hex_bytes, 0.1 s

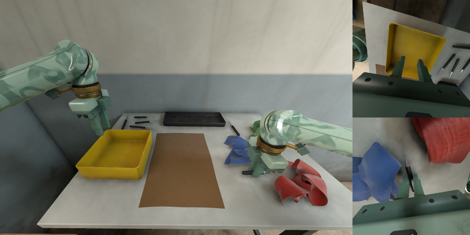R 282 390 260, 0 100 1, 3 1 -100, 12. L -253 244 326, -1 100 0, 0 0 100, 33. Base. Head 0 32. Camera 1244, 0 52 85, 100 0 0

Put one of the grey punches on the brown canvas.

7F47FC7DF800800800EC3800800800800800800B34800800800800800
